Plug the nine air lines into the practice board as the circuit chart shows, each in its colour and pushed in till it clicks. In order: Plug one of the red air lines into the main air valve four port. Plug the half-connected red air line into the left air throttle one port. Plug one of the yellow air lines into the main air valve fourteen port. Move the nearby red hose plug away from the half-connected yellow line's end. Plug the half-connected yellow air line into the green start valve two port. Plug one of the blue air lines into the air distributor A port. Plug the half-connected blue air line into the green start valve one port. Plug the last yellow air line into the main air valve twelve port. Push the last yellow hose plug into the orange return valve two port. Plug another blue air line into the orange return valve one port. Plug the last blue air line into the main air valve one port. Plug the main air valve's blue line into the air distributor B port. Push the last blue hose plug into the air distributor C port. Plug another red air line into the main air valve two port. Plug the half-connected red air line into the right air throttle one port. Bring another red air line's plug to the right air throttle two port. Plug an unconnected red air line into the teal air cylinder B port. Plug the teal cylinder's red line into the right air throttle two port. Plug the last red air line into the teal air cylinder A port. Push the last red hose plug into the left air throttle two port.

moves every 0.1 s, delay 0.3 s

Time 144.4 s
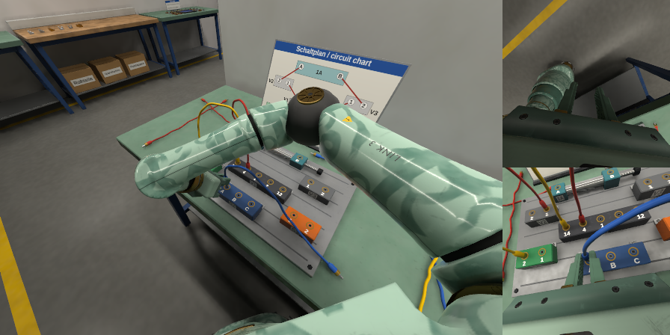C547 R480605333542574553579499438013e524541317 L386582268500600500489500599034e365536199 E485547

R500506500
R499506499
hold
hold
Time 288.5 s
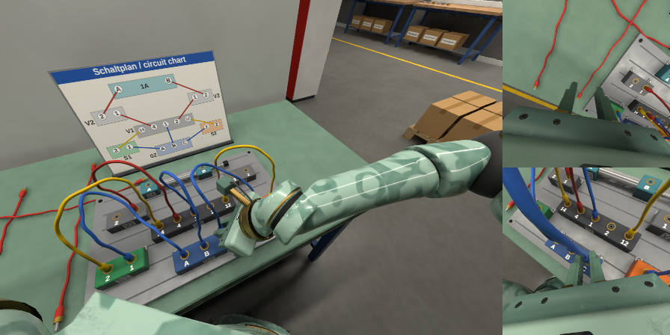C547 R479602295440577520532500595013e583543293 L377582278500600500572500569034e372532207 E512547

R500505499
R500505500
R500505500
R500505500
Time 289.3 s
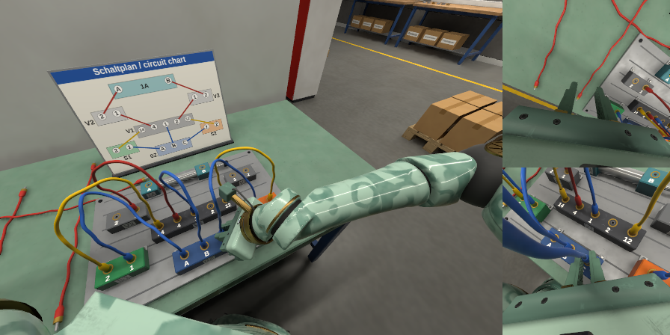C547 R479607295439576520532500595013e584548292 L377582278500600500572500569034e372532207 E512547

hold
hold
R500507500
R500512500
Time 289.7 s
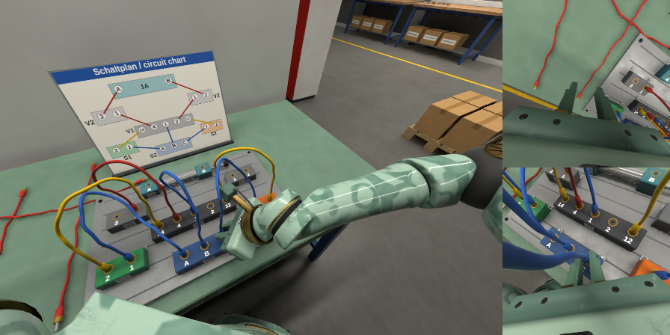C547 R479607295438576520532501595013e584548292 L377582278500600500572500569034e372532207 E512547

R500514500
R500516500
R499516500
hold
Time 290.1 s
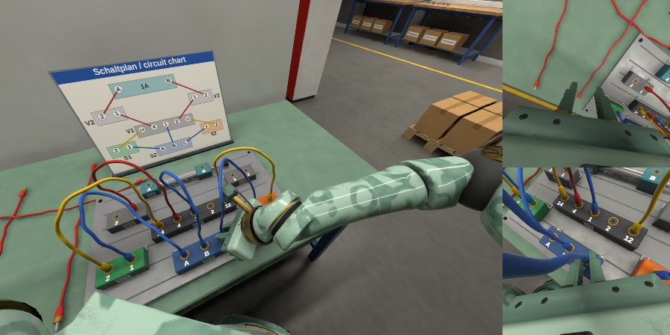C547 R479608295437575520532501595013e584550292 L377582279500600501572500569034e371532207 E512547

hold
R500509500
R500505500
R500502500
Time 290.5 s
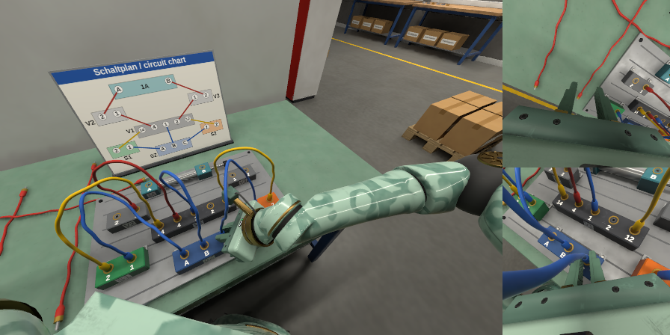C547 R479609296437575521532501595013e585551292 L377582279500600501572500569034e371532207 E512547

R500499500
R500498499
hold
hold
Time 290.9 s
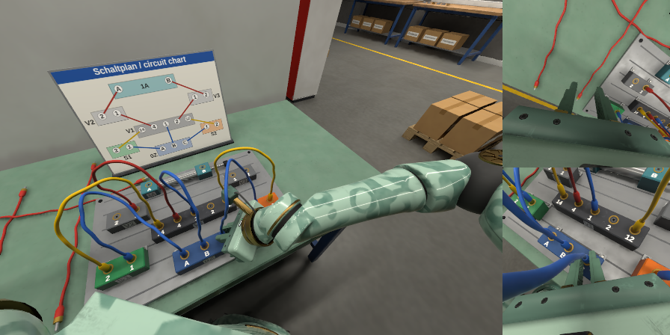C547 R480609295438576520532501595013e584550292 L377582278500600500572500569034e372532206 E512547

R500498499500500500514
hold
hold
hold
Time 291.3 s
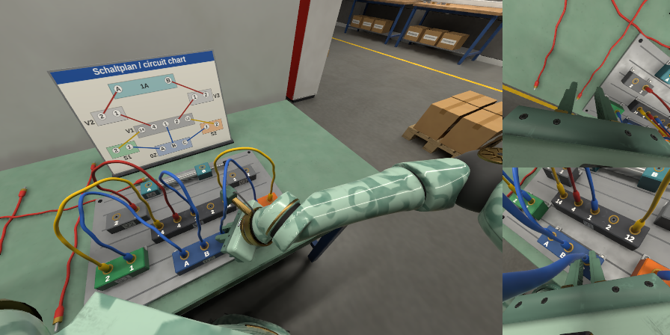C547 R479609295439576520532501595013e584550292 L377582278500600500572500569034e372532206 E512547

R505496499
R513489495
R520482495
R523476498500502500500
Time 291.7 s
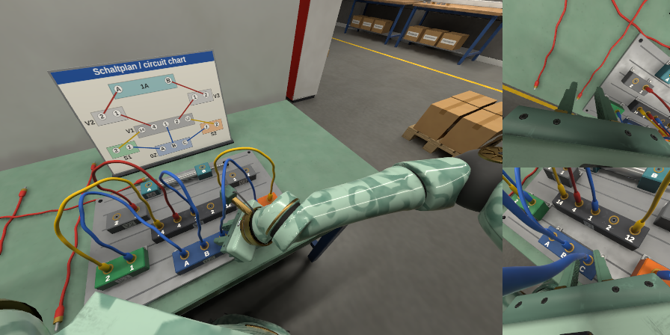C547 R480609295439576520532501595027e585549292 L377582278500600500572500569034e372532206 E512547

R523470506500507500500
R521464517500511500500
R520460525500514500500
R521459527500515499500
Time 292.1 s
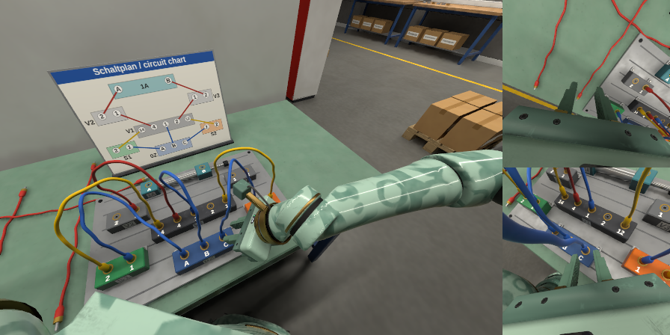C547 R488600294439576522535501594027e594540289 L377582278500600500572500569034e371532206 E512547

R526462527499514498500
R532467525497512496500
R540476521495509493507
R547487516493505490500
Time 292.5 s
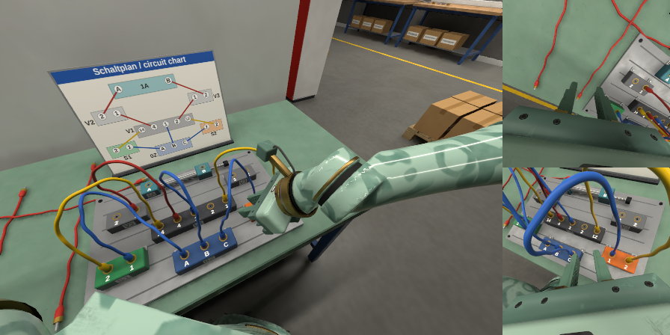C547 R498582305446577533553501585027e601524283 L377582278500600500572500569034e372532206 E512547

R551497512491502488500
R553504508489499487500
R554508506489498486500
R555509505489498486500
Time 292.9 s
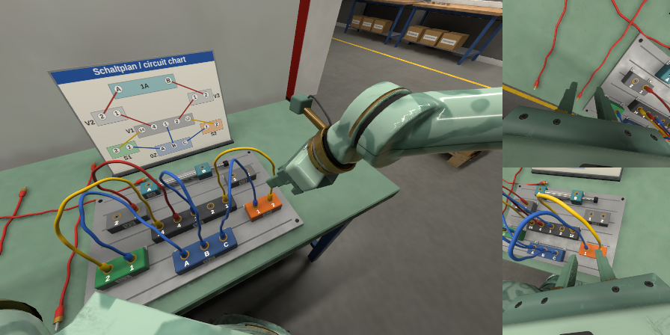C547 R517574314459586532563501578034e609515274 L377582278500600500572500569034e372532207 E512547

R555509505489498486500
R555508506489497485500
R555508506489497485500
R556508506489498485500
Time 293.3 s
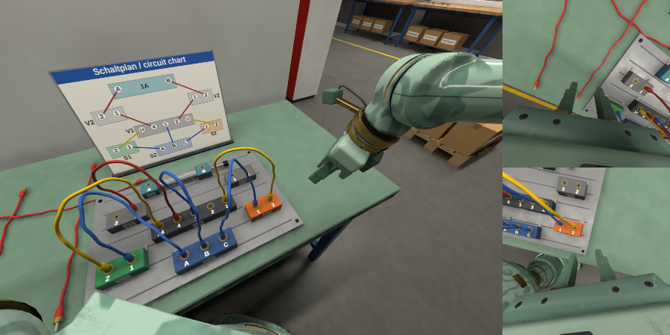C547 R541577317477596517561501579034e615515268 L377582278500600500572500569034e372532206 E512547

R556508502490498485500
R556507496492499487500
R553506488494502490500
R548505477496504493500
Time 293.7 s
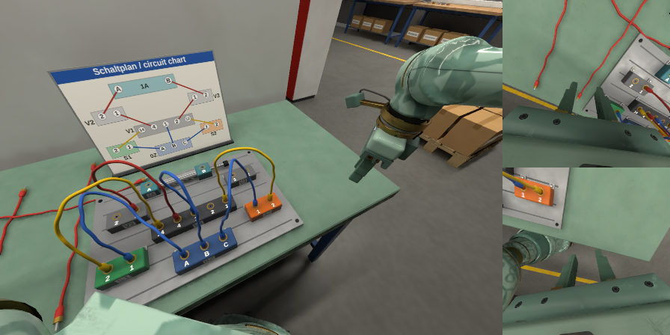C547 R565580320498600500558501581034e616514267 L377582278500600500572500569034e372532206 E512547

R541504467498506497500
R533503460500508500500
R529502456502509502500
R527501455503510503500
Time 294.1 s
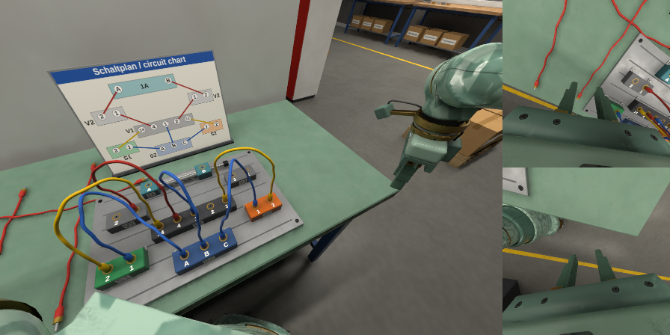C547 R587582313509599492561500579034e625516255 L377582278500600500572500569034e372532206 E512547

R526501455503510503500
R526502455503509503500
R523502460503508502500
R520502466503507502500
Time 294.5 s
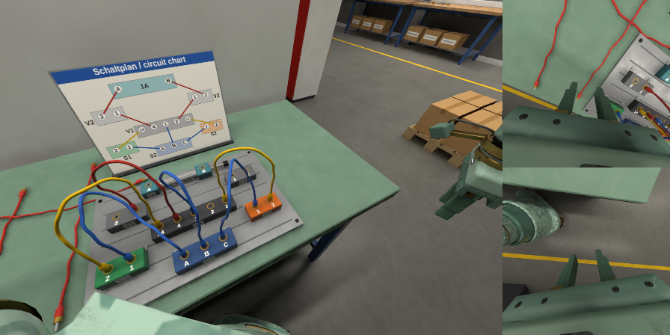C547 R600582294504600495572500570034e635524230 L377582278500600500572500569034e371532207 E512547

R514501477501505501500
R506501490
hold
hold
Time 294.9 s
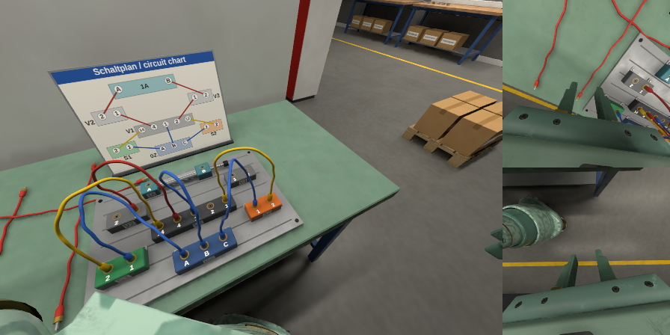C547 R610582278499600501580500560034e637537210 L377582278500600500572500569034e371532207 E512547

R501500499500500500500
hold
R500500500
B500500496
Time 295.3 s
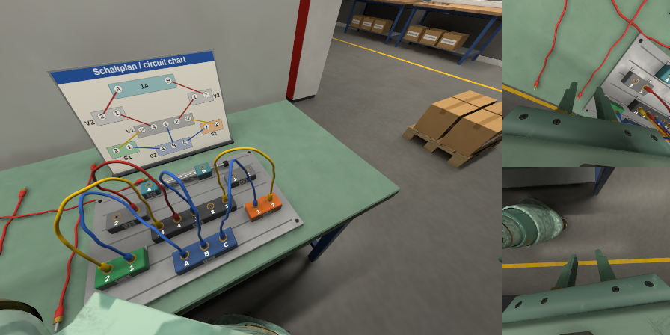C547 R611582277500600500580500560034e637537209 L377582278500600500572500569034e372532206 E512547

B500500483
B501500466
B501500451
B501500441
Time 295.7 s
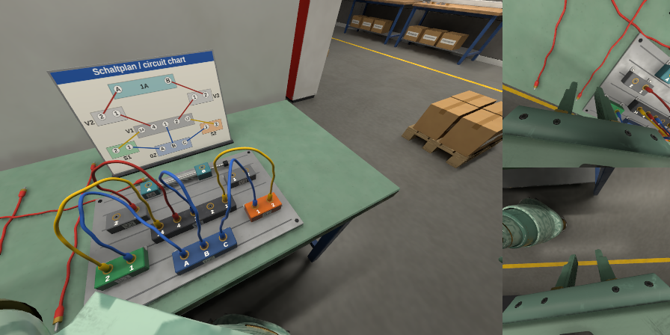C547 R611582277500600500580500560034e637537208 L377582278500600500572500569034e372532208 E512547

B501500438
B501500441
B501500450
B501499464
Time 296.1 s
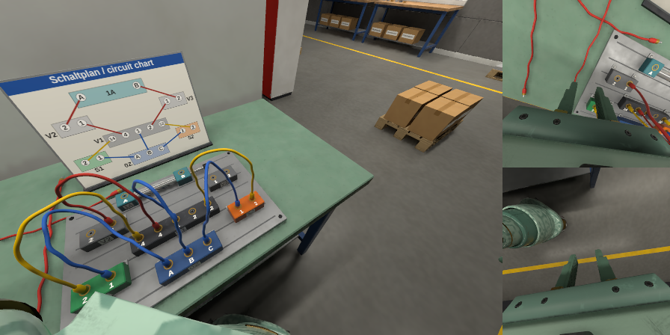C547 R611582277500600500580500560034e637537206 L377582278500600500572500569034e371532210 E512547

B500499481
hold
hold
hold
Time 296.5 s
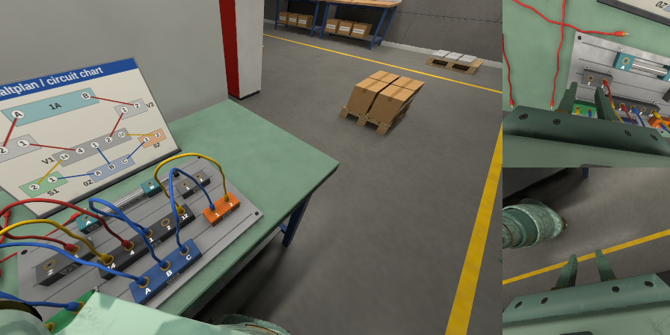C547 R611582277500600500580500560034e637537209 L377582278500600500572500569034e371532207 E512547

hold
hold
hold
hold
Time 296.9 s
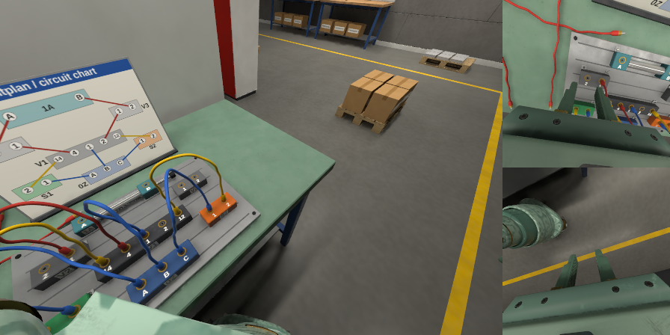C547 R611582277500600500580500560034e637537209 L377582278500600500572500569034e372532207 E512547

hold
L499500501500499500500
L495501503501497501500
L491502507503495503500
L486503511505493504500e499501502
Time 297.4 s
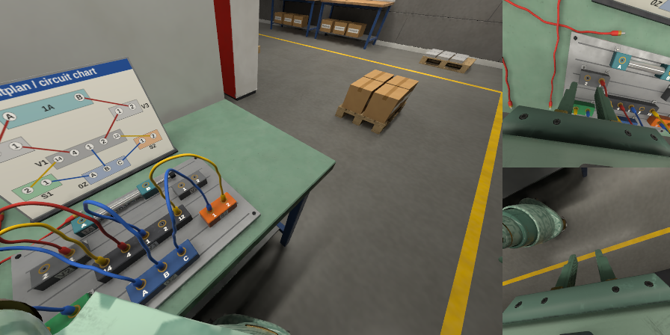C547 R611582277500600500580500560034e637537209 L377582278500600500572500569034e371532207 E512547

L481504514506490505500e499498502
L476504516508488506500e499500503
L472504519510487508500e499501502
L466503521511486510500e498501503
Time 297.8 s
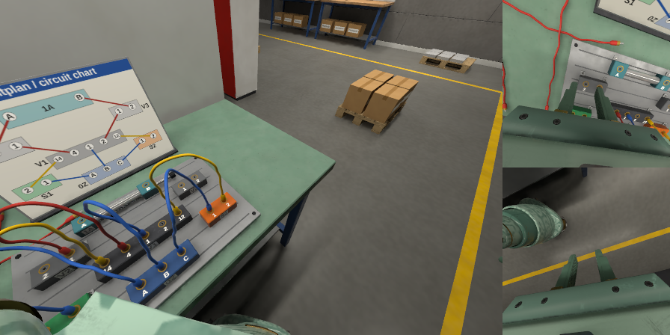C547 R611582277500600500580500560034e637537209 L372583282495600506565499576034e371532208 E512547

L461502523513486511500e498501504
L456501524515486512500e498502505
L452498524516487514500e498502505
L451495525517488515500e498501505
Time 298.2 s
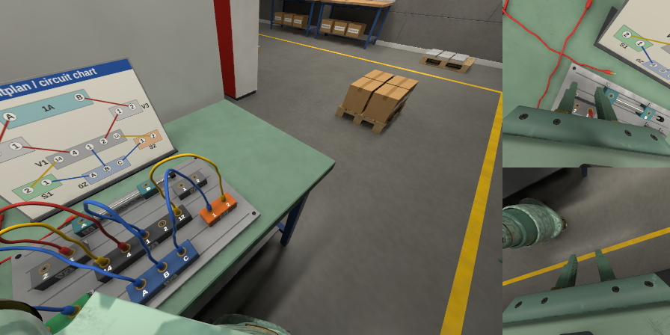C547 R611582277500600500580500560034e637537209 L359585291480596518549494587034e370532209 E512547

L450492524518490516500e498501505
L450489523519493517500e498502504
L453487523518497518500e498502504
L458485522517501518500e498502505
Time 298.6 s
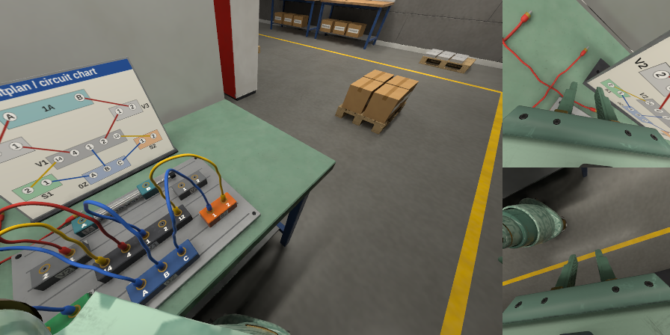C547 R611582277500600500580500560034e637537209 L338584302457584534534480592034e369533212 E512547

L464484521515504518500e498502505
L471486520513508517500e498501505
L479490520510511516500e498503505
L486494518507514515500e498504505
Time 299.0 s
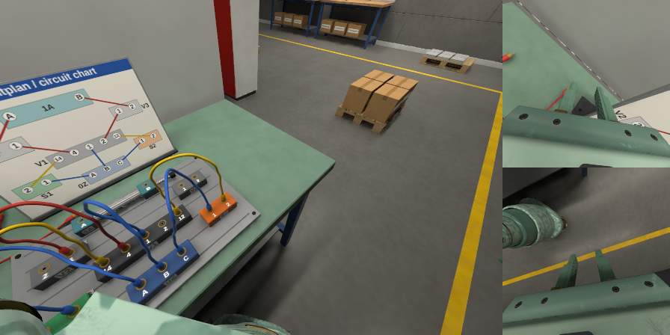C547 R611582277500600500580500560034e637537209 L318578312438559551539466586034e368533215 E512547

L493500517503517513500e498503506
L500507514499518511500e498502506
L504514510496518509500e498501506
L507520506493518507500e498501506
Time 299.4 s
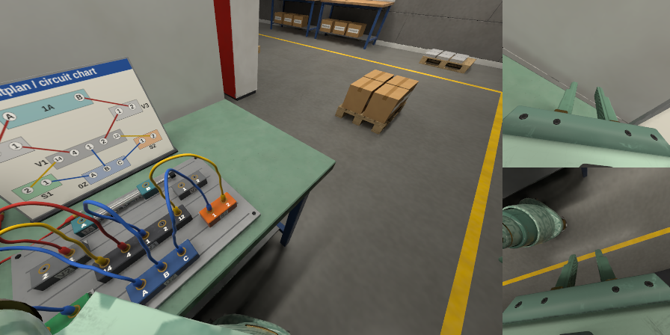C547 R611582277500600500580500560034e637537209 L310575320438537569561468572034e367534218 E512547

L508525501491517505500e498502506
L508529496489516503500
L508531492486514502500
L507531489486512502500
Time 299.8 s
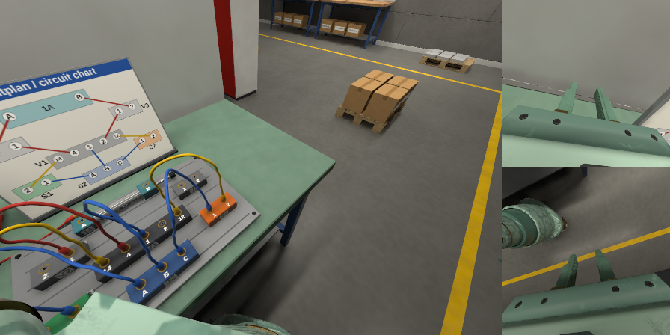C547 R611582277500600500580500560034e637537209 L312583324455536582582481554034e366535221 E512547

L505529487486511501500e499501504
L503526485487509500500e499502503
L501523484488506500500e499501503
L501519486490504500500e499500503
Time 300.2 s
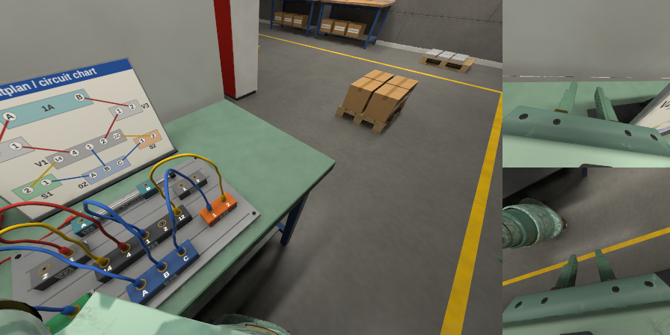C547 R611582277500600500580500560034e637537209 L315597320471551581592493538034e365535222 E512547

L501515489492503500500e499498504
L501510492494503500500e500498502
L500505495e500501500
L499501498499500500500e500500500
